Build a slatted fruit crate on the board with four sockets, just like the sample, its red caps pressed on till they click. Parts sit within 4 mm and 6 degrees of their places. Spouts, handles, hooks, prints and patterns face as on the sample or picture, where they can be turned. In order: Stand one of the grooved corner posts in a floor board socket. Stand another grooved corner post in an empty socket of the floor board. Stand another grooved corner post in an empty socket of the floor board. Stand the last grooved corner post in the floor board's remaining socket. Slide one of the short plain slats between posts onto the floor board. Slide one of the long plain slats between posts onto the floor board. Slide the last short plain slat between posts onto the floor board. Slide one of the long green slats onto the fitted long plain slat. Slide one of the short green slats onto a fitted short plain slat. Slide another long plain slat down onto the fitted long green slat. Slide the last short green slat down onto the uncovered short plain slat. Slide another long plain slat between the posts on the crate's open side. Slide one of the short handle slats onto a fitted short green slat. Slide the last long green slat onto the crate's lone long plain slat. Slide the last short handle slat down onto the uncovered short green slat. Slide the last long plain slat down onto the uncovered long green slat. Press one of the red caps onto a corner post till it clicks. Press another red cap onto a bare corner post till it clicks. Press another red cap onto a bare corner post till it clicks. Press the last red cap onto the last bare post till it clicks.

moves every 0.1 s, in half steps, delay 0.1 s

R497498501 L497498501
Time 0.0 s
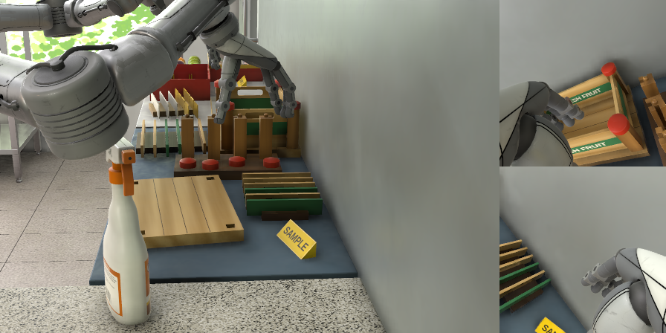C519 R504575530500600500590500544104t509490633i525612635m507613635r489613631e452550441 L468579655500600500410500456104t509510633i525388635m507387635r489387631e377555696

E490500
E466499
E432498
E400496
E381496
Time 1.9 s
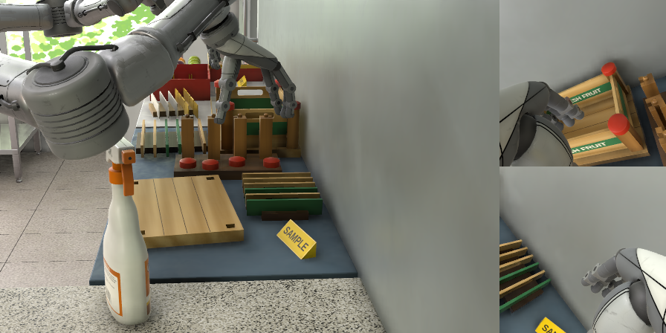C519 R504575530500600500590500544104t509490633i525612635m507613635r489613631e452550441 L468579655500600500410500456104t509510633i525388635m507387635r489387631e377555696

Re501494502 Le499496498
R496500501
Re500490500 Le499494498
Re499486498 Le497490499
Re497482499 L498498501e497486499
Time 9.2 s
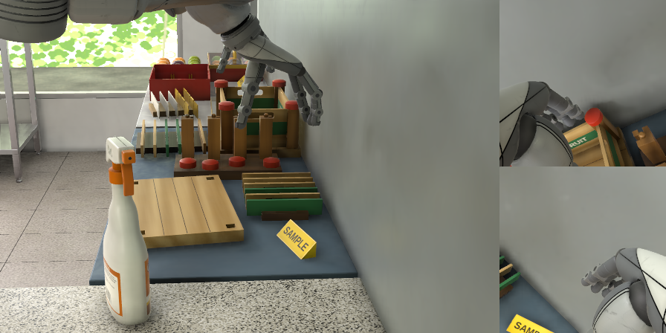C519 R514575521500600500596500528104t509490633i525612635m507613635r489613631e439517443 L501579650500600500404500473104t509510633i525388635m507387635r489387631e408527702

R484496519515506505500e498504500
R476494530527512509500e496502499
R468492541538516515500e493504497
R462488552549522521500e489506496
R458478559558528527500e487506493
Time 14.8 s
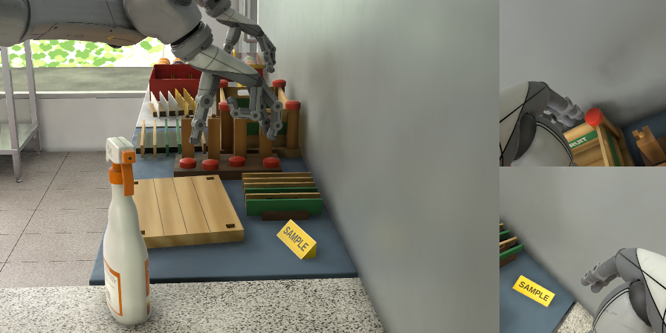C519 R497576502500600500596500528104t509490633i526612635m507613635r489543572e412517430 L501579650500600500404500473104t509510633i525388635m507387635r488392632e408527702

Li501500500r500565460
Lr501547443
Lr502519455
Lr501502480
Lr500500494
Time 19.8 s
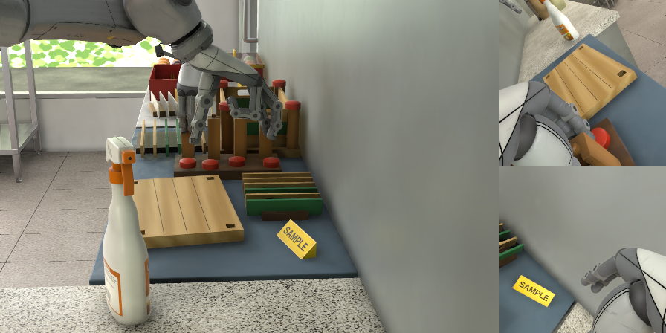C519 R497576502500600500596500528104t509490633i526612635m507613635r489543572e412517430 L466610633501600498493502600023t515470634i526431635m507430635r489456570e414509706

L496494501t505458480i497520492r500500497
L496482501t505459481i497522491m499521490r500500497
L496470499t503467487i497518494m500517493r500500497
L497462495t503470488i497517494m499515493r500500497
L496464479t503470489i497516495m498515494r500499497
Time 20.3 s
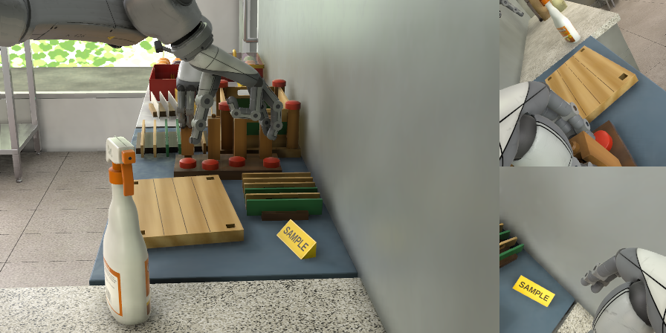C519 R497576502500600500596500528104t509490633i526612635m507613635r489543572e412517430 L466606633501600498493502600021t515468634i526431635m508430635r489456566e413507707

L493472450t503468487i498517494m499516493r500499497e525482486
L490480423500498500500t504464485i498519493m499518492r500499497e537486474
L487486404500496500500t504464485
L485490395498496500500t503470489i497516495m499515494r500499498
L483494393498496500500t503466486i497518494m499517493
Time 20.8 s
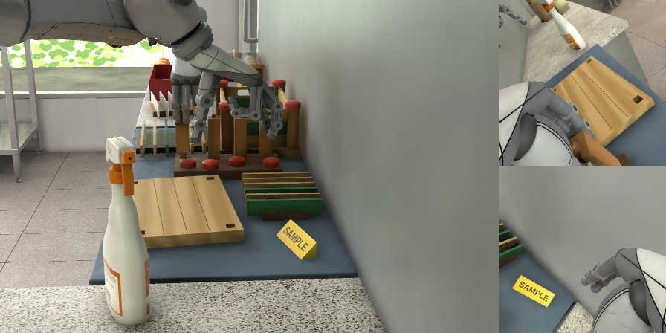C519 R497576502500600500596500528104t509490633i526612635m507613635r489543572e412517430 L465601616500600498491502600021t515468634i526431635m506430635r489455561e420503703

L483496393t504462483i497521492m499519491r500499499
L483496393498496498500t505459481i497523491m499521490
L485496393498494498500t505459481r500499500
L485498395t505460481i496522491
L485496395500496500500t504463484i496519493m500519492
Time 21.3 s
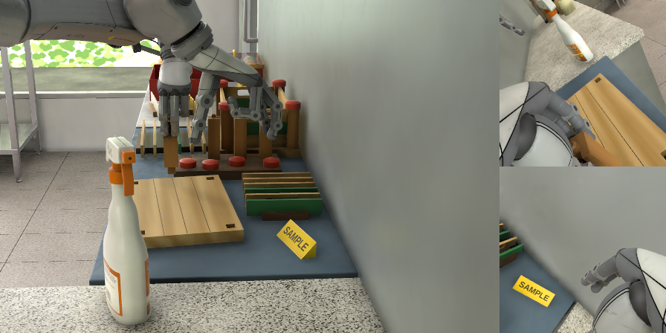C519 R497576502500600500596500528104t509490633i526612635m507613635r489543572e412517430 L461600585500600498487502599021t515468634i526431635m506430635r489453560e428521687

L485496393498496500500t504460482i496521492m500520491
L485496395498496498500t504461482
L485496395498496498500t504461482
L485496395500496498500t504462483i497520492m497519491
L485496395500496500500t504462483
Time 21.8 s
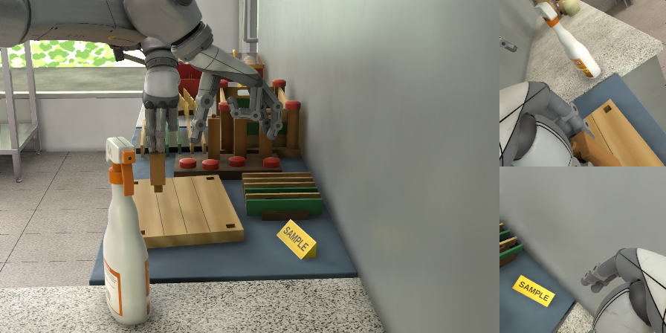C519 R497576502500600500596500528104t509490633i526612635m507613635r489543572e412517430 L458600556501600498484502599021t516468634i525431635m508430635r489453560e433534666

L485494393498496500500t504463483
L485494395498496498500t504461482i498521492
L486496402498496498500t504460482i498522492m500520491
L487498418t504460481m500520490
L491502441498498498500t504460482i496521492
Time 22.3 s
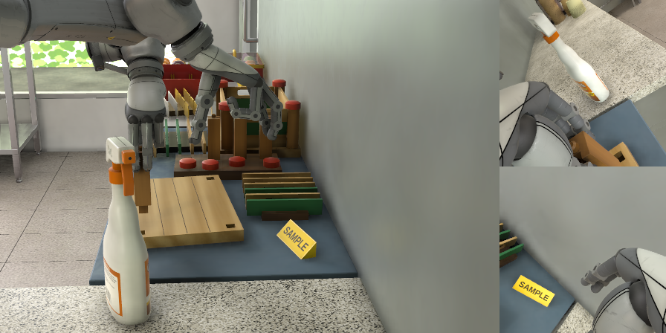C519 R497576502500600500596500528104t509490633i526612635m507613635r489543572e412517430 L455599530501600498481502598021t515468634i527431636m507430635r489453560e434541642

L494512468t504461483m499520491
L496516487t504463484i496519493m499519492
L496510497t502471489i498516495m499515494r500500499
Lt502474490i499514495m499513494
Lt502474490
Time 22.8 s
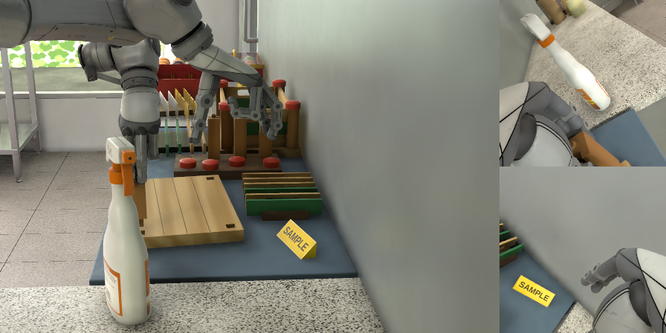C519 R497576503500600500596500528104t509490633i526612635m507613635r489543572e413517430 L454602525501600498480502598021t515468634i526431636m506430635r489453560e433543637

Lt502473490
L498500502t502469489i497515495m500515494r500500501
L498504502500498500500t502469489
L500508502500496500500t502469488
L500508500t502469488i498516495
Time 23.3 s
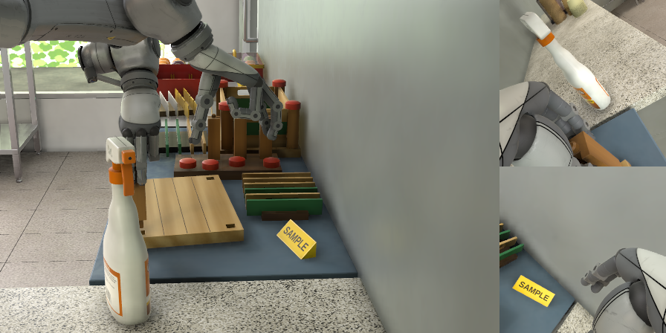C519 R497576502500600500596500528104t509490633i526612635m507613635r489543572e412517430 L455603525501600498479502598022t515469634i525431635m507430635r489453560e432544637

L500506500498498500500t502469488m499515493
Lt502469488
Lt502469488
Lt502469488
Lt502469488
L498500502t502469488
L498504502500498500500t502469488
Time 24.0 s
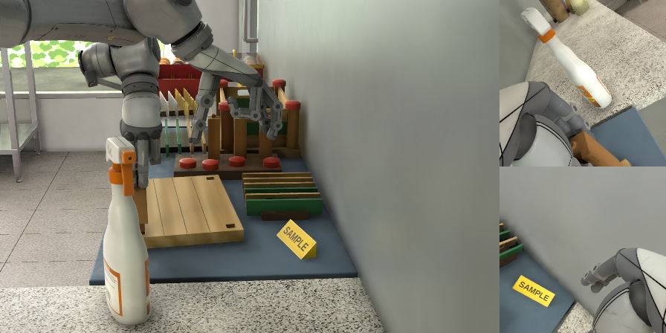C519 R497576502500600500596500528104t509490633i526612635m507613635r489543572e412517430 L455604525501600497478503597021t515469634i526431636m507430635r489453560e432545637

L498508502t502469488
L498510502500498500500t502469488
L498512502t503469488
L496516501t503467487i497517494m498516493
L497524504t504463484i497519493m498518492
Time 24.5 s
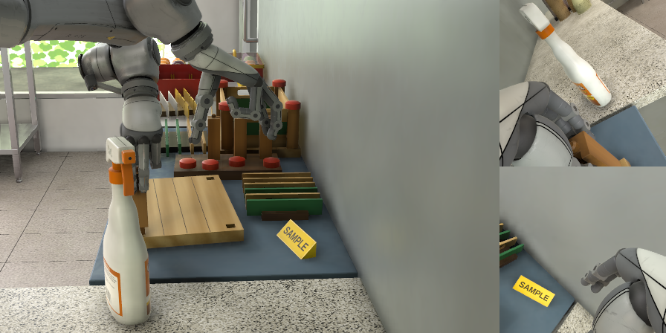C519 R497576502500600500596500528104t509490633i526612635m507613635r489543572e412517430 L455606525501600497476503597021t515469634i526432636m507431635r489453560e430547636

L497528504t504459481i497521492m499520491
L497532504t505458480i496522491m500521490
L497532504t505458480m499521490
L497530504t505458480
Lt505459480
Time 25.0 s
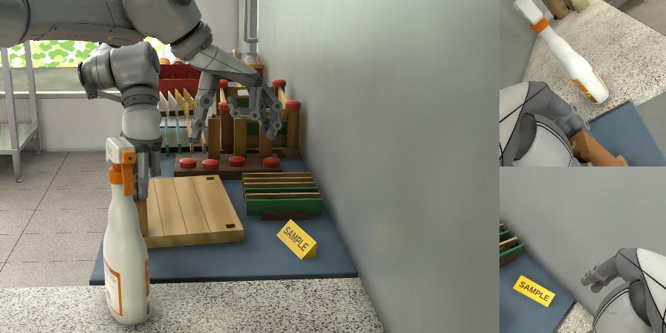C519 R497576502500600500596500528104t509490633i526612635m507613635r489543572e413517430 L455610525501600497476504597021t516468634i525432635m508431635r489453560e429548636

Lt505458480
Lt505459480i498523491
Lt505459480
L497516504t503473491i498514496m500513495
L497506504t500495499i498502499m500502499
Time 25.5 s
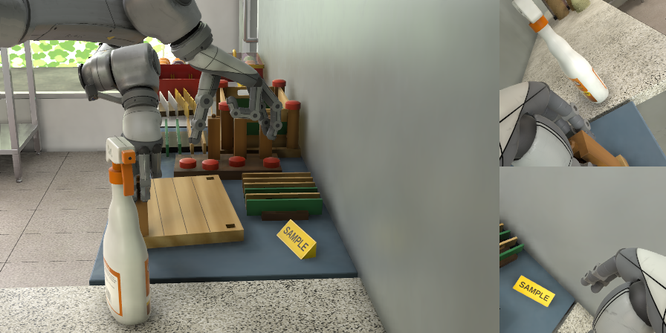C519 R497576502500600500596500528104t509490633i526612635m507613635r489543572e413517430 L455610525501600497476504597021t516468633i526432635m506431635r489453560e429548635

L497498506t500501500i499499500m499500500
L497498504i499499500m499500500
Lm500500499
Lt500500499i499499500m500499500
L495490503t500503500i500496500m500496500e508488500
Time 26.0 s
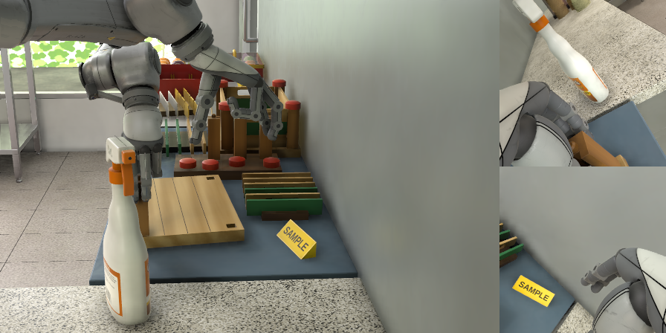C519 R497576502500600500596500528104t509490633i526612635m507613635r489543572e413517430 L455610525501600497476503597026t515471633i524429636m506428635r489453560e429548636

L496474501t499507500i500492499m501492500r500502504
L498456500i501494500r500501505
L498446502t499503500i501497500m501498500r500501506
L500444510r500501506
L510454532t500499501r500501505
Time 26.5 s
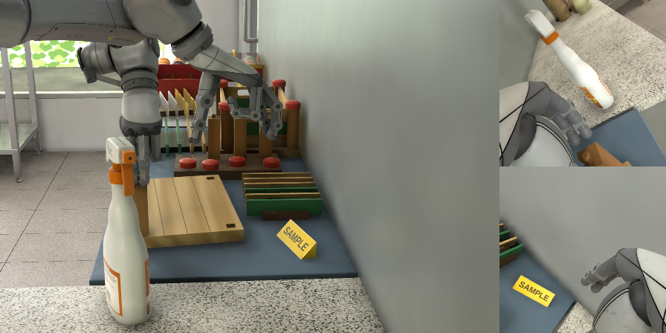C519 R497576502500600500596500528104t509490633i526612635m507613635r489543572e412517430 L455601525501600497476503597039t514477633i525422635m507422635r489455566e432544637

L520470559500502500500t500501500i500499500m500499500r500501504
L529484585500504500500t500501500r500501502
L535492598t500501500
L538496603
L537498605502504502500
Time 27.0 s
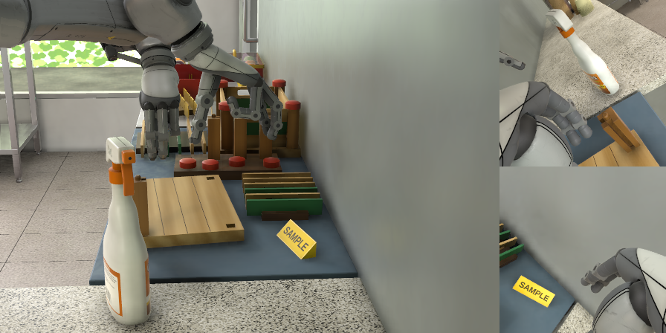C519 R497576503500600500596500528104t509490633i526612635m507613635r489543572e412517430 L463595547501600497478503597040t514478634i525421635m507421635r489457571e435535657

L536498602
L538498603500504500500
L538500603
L537498605500502500500
L537500605502502500500e500440553
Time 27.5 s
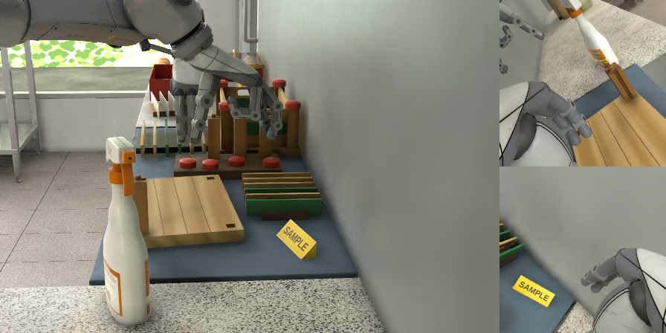C519 R497576502500600500596500528104t509490633i526612635m507613635r489543572e412517430 L474595574501600497481504598040t514478634i525421635m507421635r489457571e433523677

L538498603502504500500
L538498601
L536498602500502500500
L536498602500504500500
L535498604
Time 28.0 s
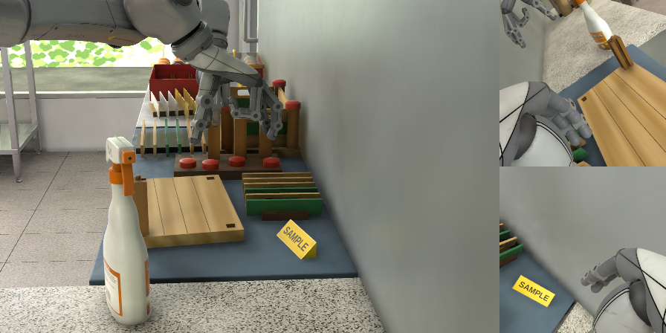C519 R497576502500600500596500528104t509490633i526612635m507613635r489543572e412517430 L483595598501600497483503599040t514478634i525421635m507421635r489457571e431512687

L536498602
L536498602502502502500
L536498602502504500500
L533498594
L528500577500502500500
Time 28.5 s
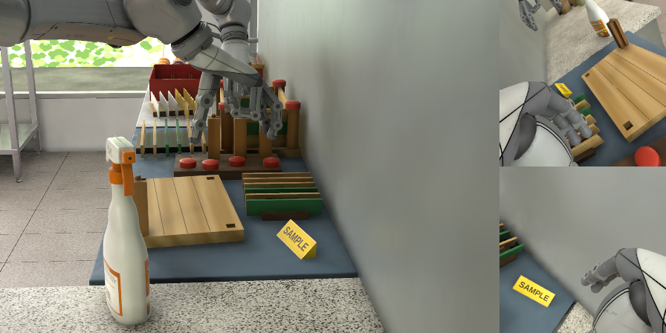C519 R497576502500600500596500528104t509490633i526612635m507613635r489543572e412517430 L494595627501600497486503599040t514478634i525421635m507421635r489457571e425510696

L520502557
L510508532502502500500e506504491
L501512514e506506491
L499508506e505504493
L497502504
